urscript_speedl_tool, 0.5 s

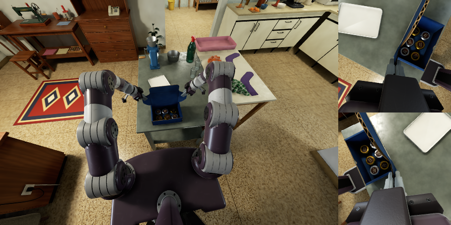R 110 671 586, -48 87 13, 17 -6 98, 7. L -183 665 544, 42 87 27, 42 8 -90, 6. Base. Camera 859, 0 85 53, 100 0 0

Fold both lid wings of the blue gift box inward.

speedl(in_tool([-0.003, -0.044, 0.003, -0.45, 0.09, 0.55]), a=5) # right
rq_move(240) # right
speedl(in_tool([-0.003, 0.043, 0.002, 0.46, 0.08, -0.55]), a=5) # left
rq_move(238) # left
set_base([0.000, 0.000, 0.000])
